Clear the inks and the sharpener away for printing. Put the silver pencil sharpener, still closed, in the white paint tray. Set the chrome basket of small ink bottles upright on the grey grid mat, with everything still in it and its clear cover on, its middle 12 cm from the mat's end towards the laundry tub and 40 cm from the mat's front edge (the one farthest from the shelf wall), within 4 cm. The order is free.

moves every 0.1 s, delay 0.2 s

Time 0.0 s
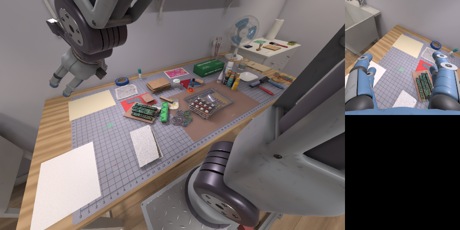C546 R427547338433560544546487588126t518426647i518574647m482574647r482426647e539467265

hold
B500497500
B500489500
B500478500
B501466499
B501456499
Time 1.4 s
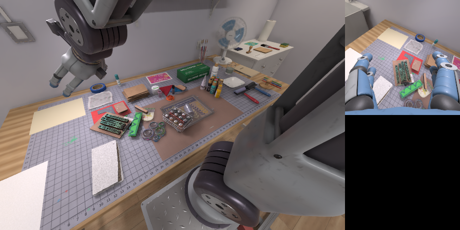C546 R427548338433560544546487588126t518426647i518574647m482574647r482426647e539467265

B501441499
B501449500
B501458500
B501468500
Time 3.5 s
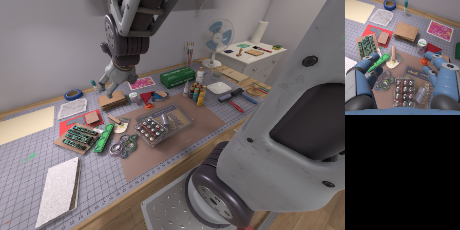C546 R451569356456580541564496577093t518444647i518553647m482553647r482447647e530467272

R547533512485512495500t500508500i500489500m500489500r500511500
R548533509484512496500t500508500i500495500m500495500r500505500
R549532505482512498500t500509500i500495500m500495500r500505500
R550531502481513501500t500509500i500496500m500496500r500504500
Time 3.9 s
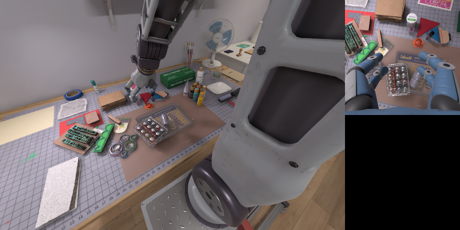C546 R470583361468590529575506566071t518453647i518540647m482540647r482460647e527468281

R549529499481514503500t500504500
R546526496481514505500t500504500
R542521495482513507500t500503499i500496499m500496499r500504499
R537516495484513509500t500507499i500490498m500490498r500510498
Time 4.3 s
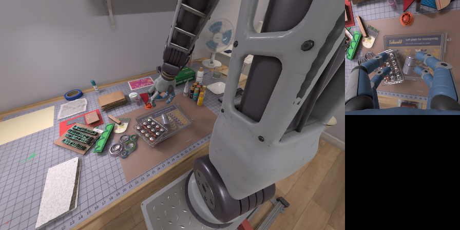C546 R490595361469594509585524546058t518461647i518536647m482536647r482464647e528470292

R529512495488511509500t500501500i500499500m500499500r500501500
R521510496491509507500i500503500m500503500r500497500
R511506498495505504500i500505501m500505501r500495501
R504502500
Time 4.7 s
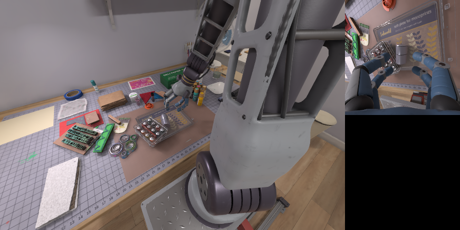C546 R504602359457590496587543525049t518466646i518531646m482531646r482469646e533473302

hold
R500500500500500500500
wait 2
R494507500500499500500
R487515500500498500500
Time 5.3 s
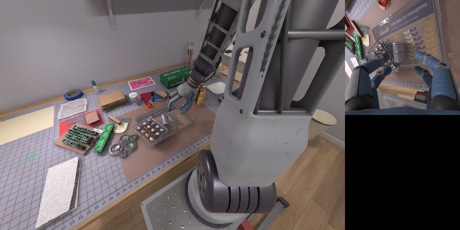C546 R505602358454589495586546521054t518465647i518535647m482535647r482465647e534473303

R482521500499498499500
R481522500500498499500
R481524500500498500500
R483525499
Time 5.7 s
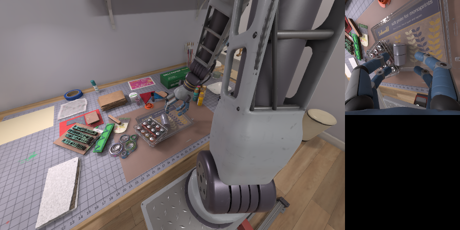C546 R500609358455589493586545522054t518465647i518535647m482535647r482465647e531476310

R487523499
R489520498
R492516498
R494513498
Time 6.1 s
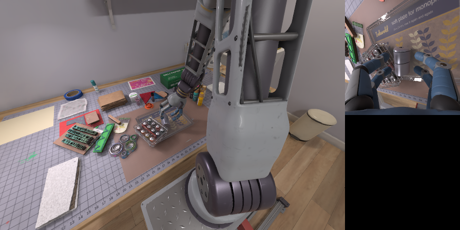C546 R494618358455589493586545524054t518465647i518535647m482535647r482465647e527480319

R497507499
hold
hold
Rt500502500i500498500m500499501r500502500
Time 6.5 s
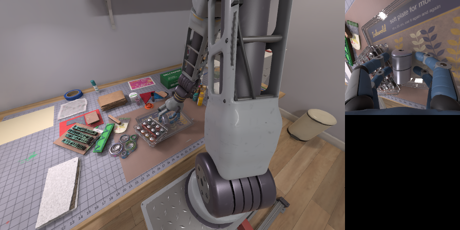C546 R492623358455589493586545524054t518465647i518534647m482533646r482465647e526482322

Rt500505500i500495500m500496501r500505500
Rt500505500i500495500m500496501r500505500
Rt500505500i500495500m500495500r500505500
Rt500505500i500495500m500495500r500506500
Rt500506500i500495500m500499500r500501500
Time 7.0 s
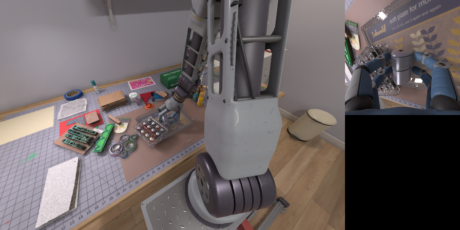C546 R491623358455589493586545524045t518469647i518530647m482529647r482469647e526482322

Rt500505498i500493498m500493498r500508498
Rt500516495i500477492m500476492r500524492
Rt500526490i500464484m500463483r500537484
Rt500529488i500460481m500459480r500541481
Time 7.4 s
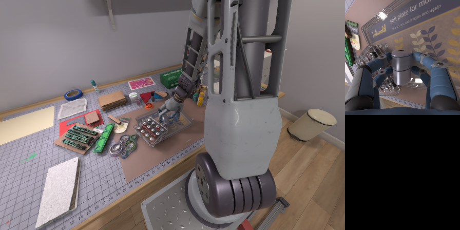C546 R491623358455589493586545524040t518472647i518528647m482528647r482471647e526482322

R501498500
R505490501t500527489r500539482
R510481503m500459480
R516471507500503500500
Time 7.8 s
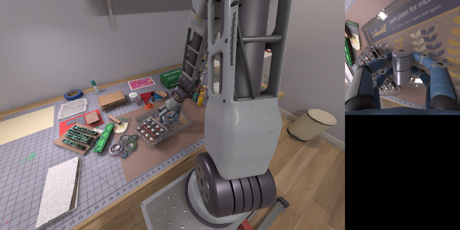C546 R492622357455589493586545524037t518474646i518527646m482527646r482473646e526481320

R521464512500507500500
R527458517500512500500
R530458521500515500500
R534463525500516500500
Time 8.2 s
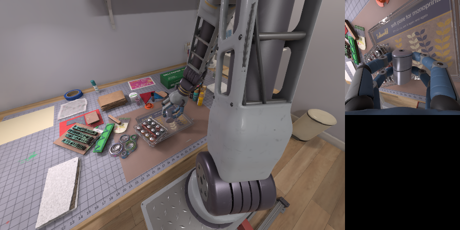C546 R499610361454589496587545518037t518474646i518527646m482527646r482473646e532475309

R537469530500516500500
R540478533500517500500
R541485535500519500500
R541492537500519500500
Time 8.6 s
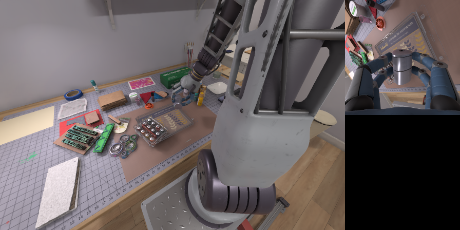C546 R514595373455589506589546498037t518474646i518527646m482527646r482473646e537473302

R542496538500518500500
R542499539500517499500
R542499539500516499500
R542499539501516500500
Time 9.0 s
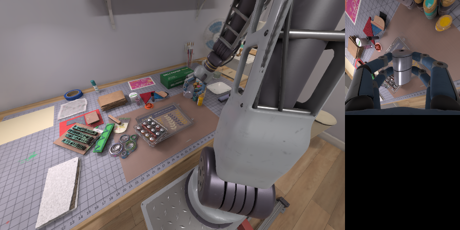C546 R531592388458589517585546474037t518474646i518527646m482527646r482473646e543475308

R543499538501517500500
R542499538500517500500
R542500539500517499500
R542501539501517499500
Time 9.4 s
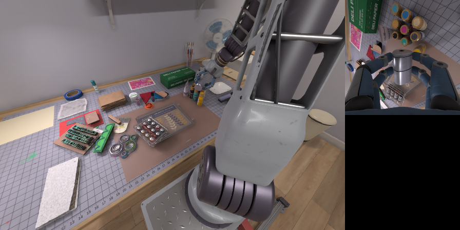C546 R549591404463589527577546455037t518474646i518527646m482527646r482473646e550480316

R542502538501517499500
R542506538500517500500
R542510538500517500500
R541514537501518500500
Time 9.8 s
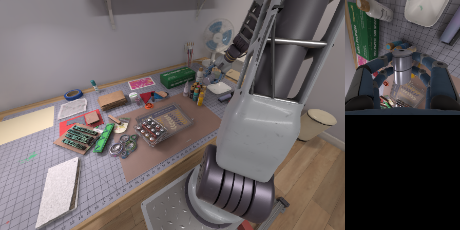C546 R566592421471589535564545438037t518474646i518527646m482527646r482473646e557487326

R539518536501518499500
R538522534501517499500
R535524531501516500500
R531524527501515500500
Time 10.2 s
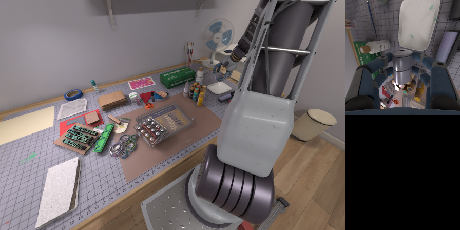C546 R584598436481589541547545424037t518474646i518527646m482527646r482473646e564498336

R525524523500513500500
R520521518500510499500
R516517513500508499500
R509509508
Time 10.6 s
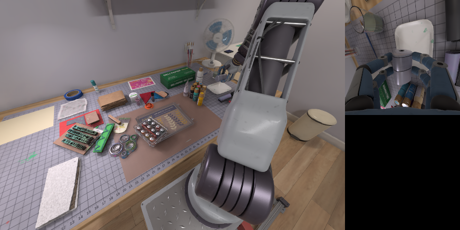C546 R596608447489589544531545416037t518474646i518527646m482527646r482473646e569508345

R503503503501502500500
hold
hold
hold
